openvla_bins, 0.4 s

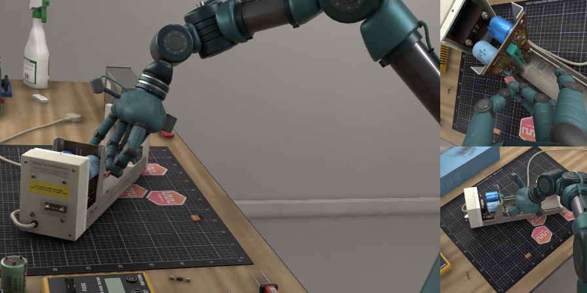R -190 37 1250, -40 91 -12, -45 -8 89, 0, tips 0 -2 142, 35 78 145, 12 -3 142, -12 3 145, -35 78 145. Camera 521, 11 -95 -30

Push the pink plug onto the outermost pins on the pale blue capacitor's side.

128 129 128 129 130 124 0 128 121 131 128 128 128 128 133 130 128 133 130 128 128 128
